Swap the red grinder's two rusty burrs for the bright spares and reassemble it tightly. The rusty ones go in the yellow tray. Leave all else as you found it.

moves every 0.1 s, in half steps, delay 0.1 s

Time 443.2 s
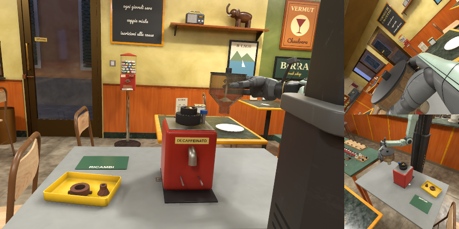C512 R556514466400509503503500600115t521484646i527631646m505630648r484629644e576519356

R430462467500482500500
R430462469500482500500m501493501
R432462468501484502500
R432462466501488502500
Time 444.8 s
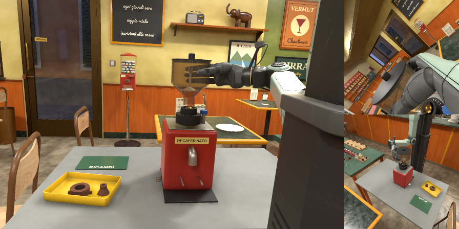C512 R524506450402508482482500598115t519482646i527631646m505630648r483629644e570520347

R502514499
R502512499
R500508500
hold
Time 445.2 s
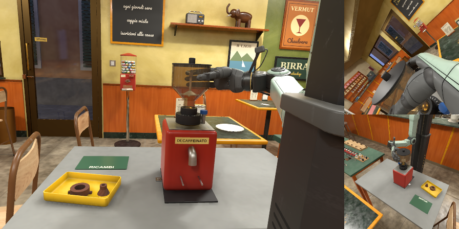C512 R524509450402509482482500598115t518482646i527631646m505630648r483629644e570520346

Rt500518505i500493503
hold
hold
R500506500
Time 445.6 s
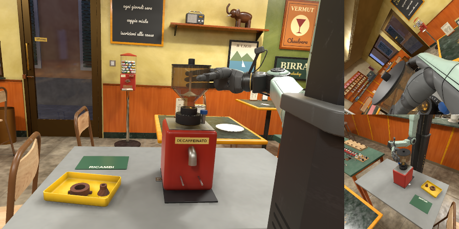C512 R524509450402509482482500598115t518483646i527632646m505630648r483629644e570520346

R500514500
R502518499
R502516499
R500510500
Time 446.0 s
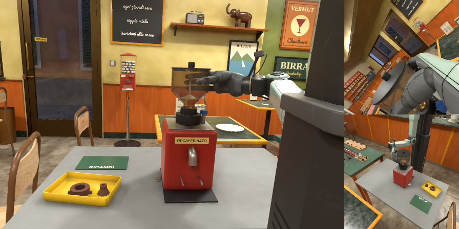C512 R524513450402508482482500598115t519483646i527632646m505630648r483629644e570520346

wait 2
Rt499512503i500494502m500494501r501495501
Rt500504502i500498501m500498501r500498500
Rt500499500i500501500m500501500r500501500
Ri500501499m500501499
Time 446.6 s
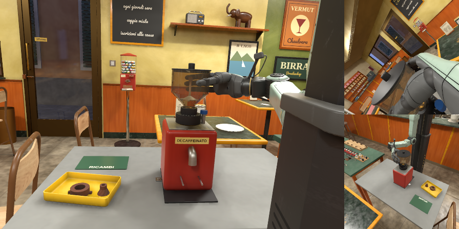C512 R524513450402508482482500598115t519481645i527633646m505630648r484629644e570520346

Rt500501500i500500499m500501499r500502499
Rt500500499i499499500m500501499
Rt500498498i499506496m500504497r500504498
Rt501494495i499510493m500507496r500506496
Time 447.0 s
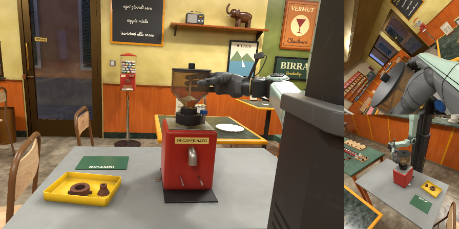C512 R524513450402509483482499598115t519479644i528633646m505632646r483632643e570520346

Rt505491492i499511490m500509493r500509494
Rt502493494i500507492m500508494r500508494
Rt499497497i500501497m500504497
Rt497498499i500498501m500501500
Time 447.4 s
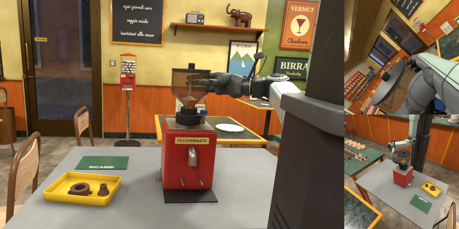C512 R524513450402509482482500598115t520472638i527643637m505641639r483641636e570520346

Ri500497503
hold
hold
hold
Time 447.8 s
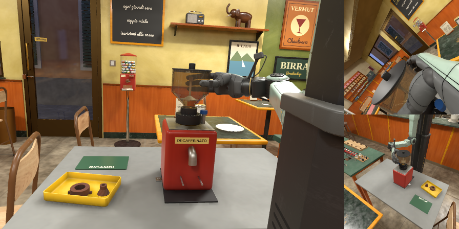C512 R524513450402509482482500598115t519472638i527640640m505641640r483642636e570520346

R504500501
R520498502
R538496506
R547496509
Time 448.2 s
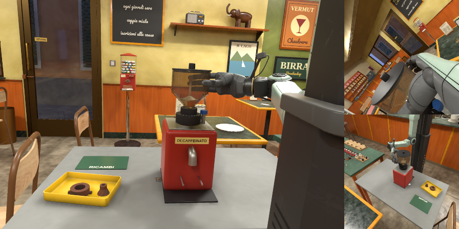C512 R527513450402509482482500598115t519472638i527640640m505641640r483642636e570520346

R549496509
R556492511
R566484514501500497500
R572474514501500489500
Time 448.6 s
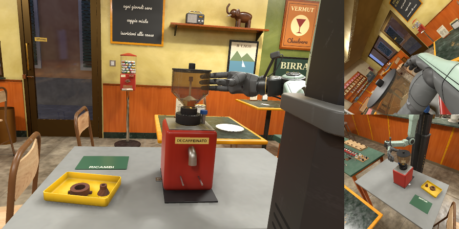C512 R541511453402509483483500599115t519472638i527640640m505641640r483642636e573520353

R575466515504498480500
R565466512506498473500
R552466510506500466500
R543466509507500459500
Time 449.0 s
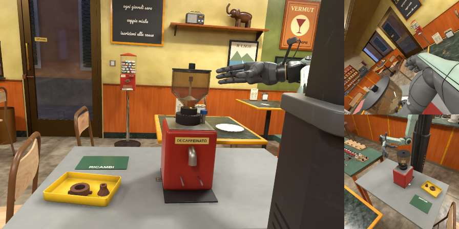C512 R555505455406528483483500599115t519472638i527640640m505641640r483642636e579518362

R541462507508500455500
R542462507509498453500
R543462509509498453500
R543462509509500453500
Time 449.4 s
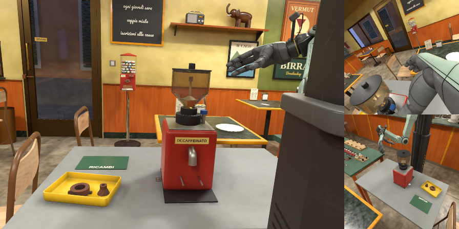C512 R566498457421560486483500598115t519472638i527640640m505641640r483642636e585515373

R539464508508500455500
R523478505505498471500
hold
hold
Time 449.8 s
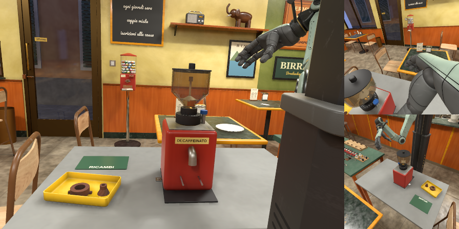C512 R572494458437577489483500598115t519472638i527640640m505641640r483642636e588512380

hold
hold
hold
hold
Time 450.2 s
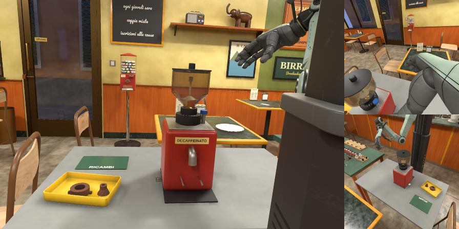C512 R572494458437577488482500598115t519472638i527640640m505641640r483642636e588512380

hold
hold
hold
hold
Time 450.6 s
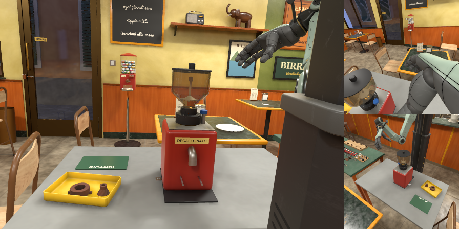C512 R572494458437576488482500598115t519472638i527640640m505641640r483642636e588512380

done
